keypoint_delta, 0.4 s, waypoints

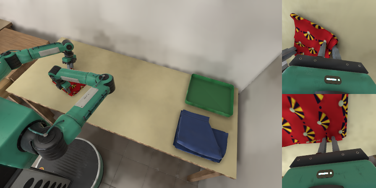R -520 987 660, 0 100 -1, 85 0 -52, 19. L -550 986 873, -12 93 -35, 32 37 87, 22. Base. Camera 1006, 3 84 55, 100 -4 0

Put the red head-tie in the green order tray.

R499483500501500501500500500 L501478505501501501500501501 B500500500
